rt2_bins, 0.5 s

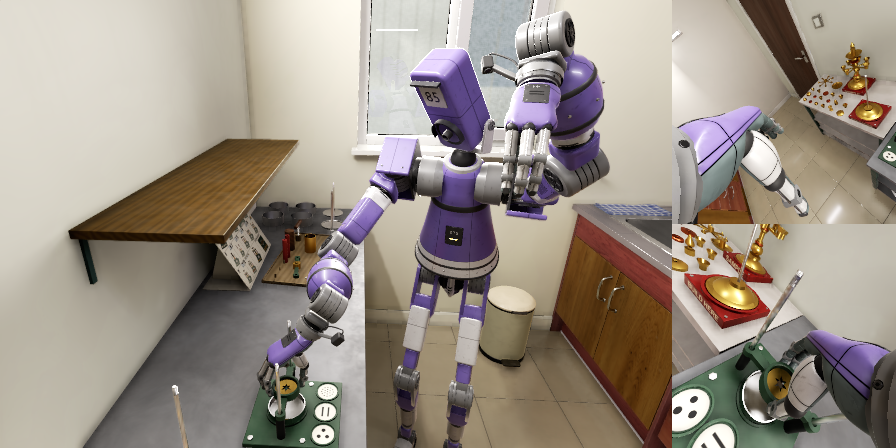R 630 -278 87, 1 -1 -100, 64 -77 2, 57, tips 15 11 124, 24 83 126, 6 83 125, -10 40 60. L 586 121 620, 0 0 -100, -100 0 0, 96, tips 15 12 123, 21 -106 124, 4 -106 125, -13 -107 122. Base. Camera 1240 104 783, -85 -36 -38, -39 92 0

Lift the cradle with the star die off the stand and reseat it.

0 128 128 156 128 128 128 144 128 128 128 128 128 128 128 128 128 128 130 125 128 128 128 128 128 128 0 128 128 128 128 128 128 128 128 128 128 128 128 128 128 128
